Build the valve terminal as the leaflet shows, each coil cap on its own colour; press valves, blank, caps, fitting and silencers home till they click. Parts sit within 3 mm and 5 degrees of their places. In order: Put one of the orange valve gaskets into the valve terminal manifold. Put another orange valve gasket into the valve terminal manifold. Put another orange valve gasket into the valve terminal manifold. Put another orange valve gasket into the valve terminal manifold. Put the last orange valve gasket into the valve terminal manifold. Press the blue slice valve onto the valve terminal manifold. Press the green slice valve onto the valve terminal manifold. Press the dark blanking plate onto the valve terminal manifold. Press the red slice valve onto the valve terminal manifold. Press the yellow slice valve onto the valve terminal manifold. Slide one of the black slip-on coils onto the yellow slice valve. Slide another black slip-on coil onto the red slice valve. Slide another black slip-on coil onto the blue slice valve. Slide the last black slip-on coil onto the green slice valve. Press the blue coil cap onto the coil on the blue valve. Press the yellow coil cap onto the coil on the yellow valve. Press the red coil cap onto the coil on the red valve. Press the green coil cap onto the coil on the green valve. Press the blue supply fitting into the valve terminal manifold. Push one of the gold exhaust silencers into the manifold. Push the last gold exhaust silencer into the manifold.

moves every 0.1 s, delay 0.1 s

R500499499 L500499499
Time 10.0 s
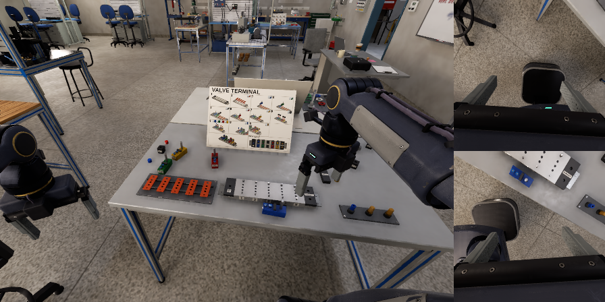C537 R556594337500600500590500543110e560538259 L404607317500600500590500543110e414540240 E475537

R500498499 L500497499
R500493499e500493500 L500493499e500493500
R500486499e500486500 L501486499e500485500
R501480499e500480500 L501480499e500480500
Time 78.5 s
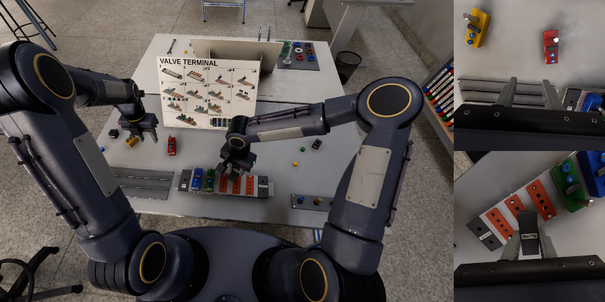C557 R504665334500600500407500537029e571568319 L425654362500600500600500491043e431543304 E506557

R469511485500470501500
R483514491500487501500
R494512496
R499505499500500500500
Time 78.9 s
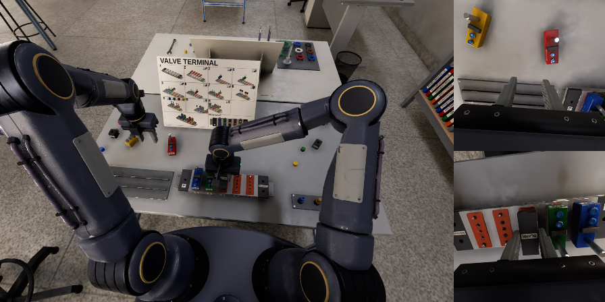C557 R495670330500600500401500510029e563573324 L425653362500600500600500491043e431543304 E506557

R501500499
hold
R501499499
hold
L501499499
R502499499 L502499498
hold
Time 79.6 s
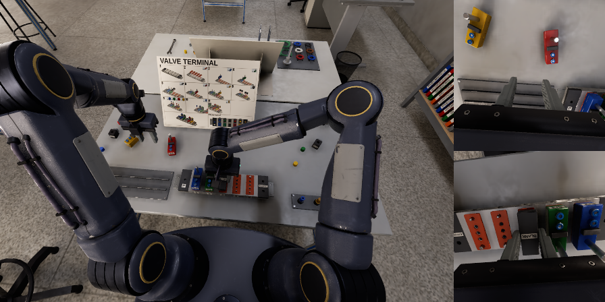C557 R495671330500600500401500510029e563573324 L425653362500600500600500491043e431543304 E506557

hold
hold
R501503499500499500500
R501507499500498500500
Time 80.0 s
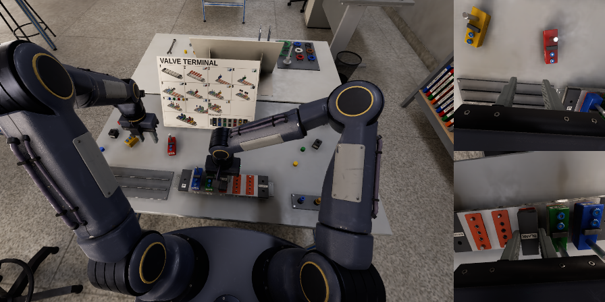C557 R495671330500600500401500510029e563573324 L425653362500600500600500491043e431543303 E506557

R501507499
R501506499
R501505499
R501504499
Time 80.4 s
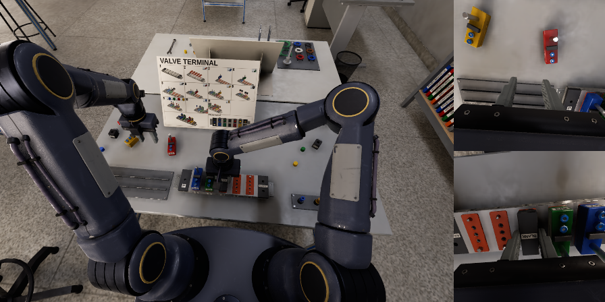C557 R495674330500600500400500508030e563575325 L425653362500600500600500491043e431543303 E506557

R500502499
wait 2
R501504499
R501506499
R501508499
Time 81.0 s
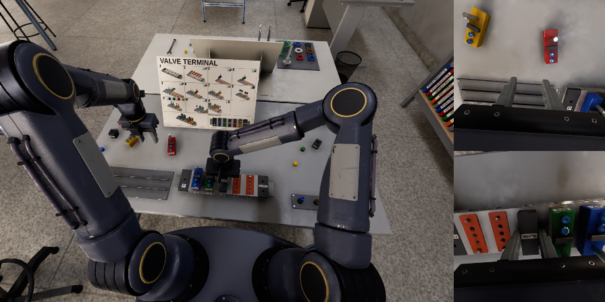C557 R495675330500600500400500508029e562576325 L425653362500600500600500491043e431543304 E506557

R501509499
R500509499500500500500
R500508499
R500504498
R500500498
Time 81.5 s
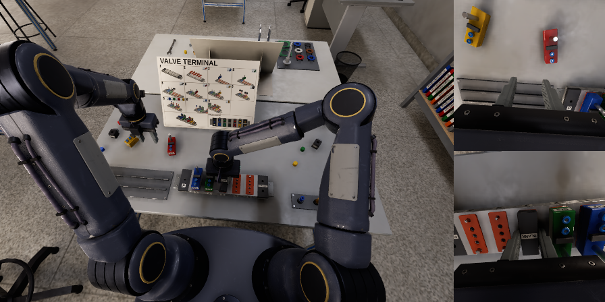C557 R495675331500600500400500508030e562576326 L425653362500600500600500491043e431543304 E506557

R500499498
hold
hold
hold
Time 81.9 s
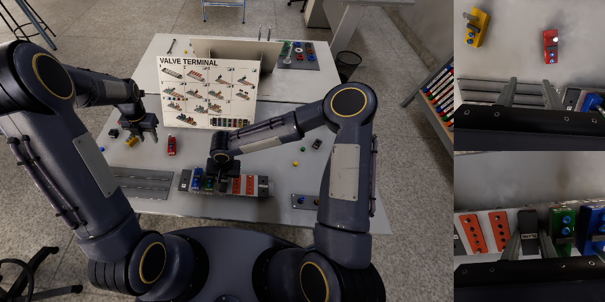C557 R495675330500600500400500508029e562575325 L425653362500600500600500491043e431543303 E506557

R500499498500500500513 L509503507500497500500
L519508516500493500500
L528513524500488500500
L530517526500485500500
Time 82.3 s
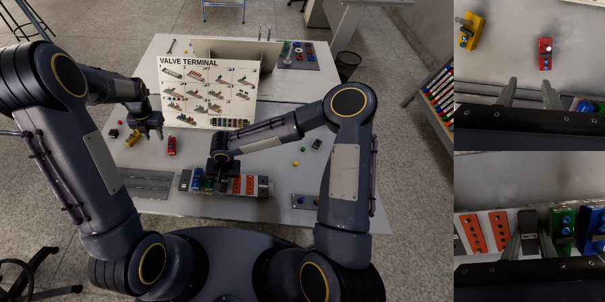C557 R495675330500600500400500508029e562575325 L432657369500600499600500502043e436546310 E506557

L522518518501490500500
R501498499 L510515508501496500500
R501491499 L503508502
R503484501
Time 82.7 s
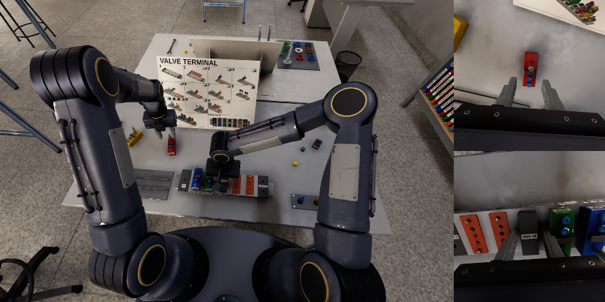C557 R495673330500600500400500508042e562574324 L438663374500600500599500511043e440551317 E506557

R516476505500504500500
R531472510500509500500e533484484
R545475514500519500500e541483479
R552481517500529500500e540483475
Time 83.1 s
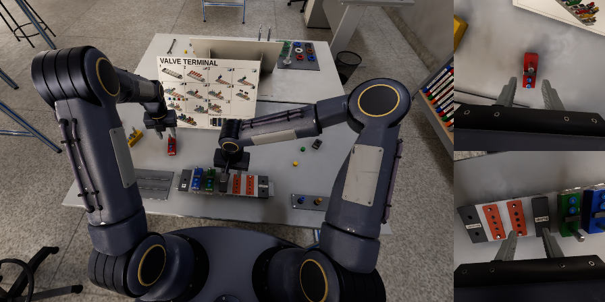C557 R505664333500600500402500518042e570569320 L438664374500600500599500511043e440551317 E506557

R556484518500536500500
R557485518500538500500
R556485519500537500500
R557485520500538500500
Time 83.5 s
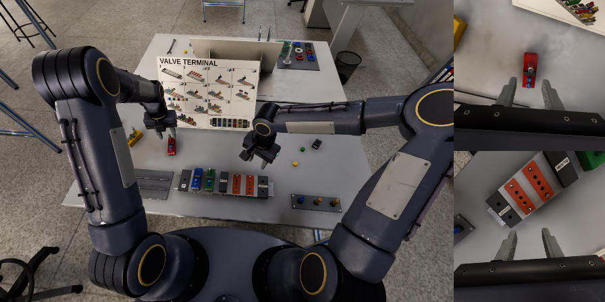C557 R529657342500600500425500566042e586561308 L438664374500600500599500511043e440551317 E506557

R556486518500538499500
R556486518500538499500
R556486519500536500500e514497482
R557488519500534500500e513500486
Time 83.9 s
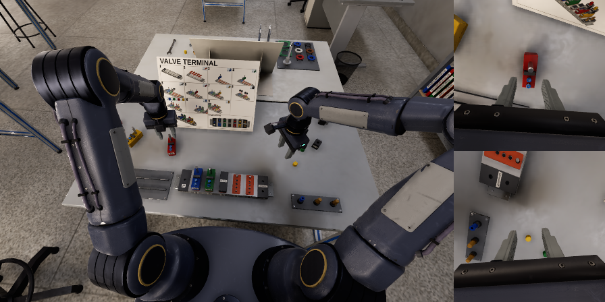C557 R557650352500600500480500598042e596555294 L438664374500600500599500511043e440551317 E506557

R551495516500525500500e511504493
R543503514500514499500
R526511508500506499500
R511514503
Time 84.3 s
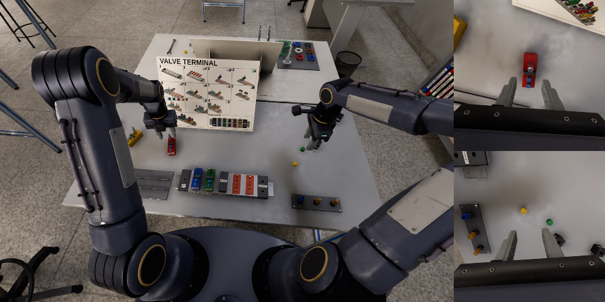C557 R575651358500600500506500600042e600558292 L438663374500600500599500511043e439551317 E506557

R501508500
R499502499
hold
hold
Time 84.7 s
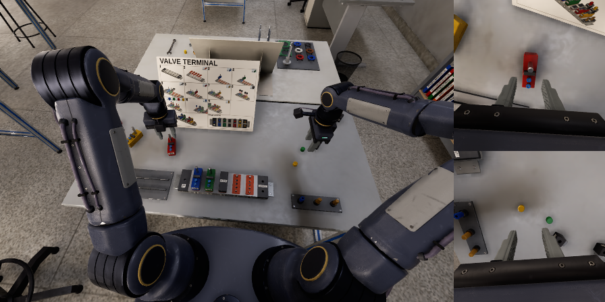C557 R575653358500600500506500600042e601559293 L438664374500600500599500511043e440551317 E506557

hold
hold
R499499499 L499500499
hold
R499499499
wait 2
L500511499
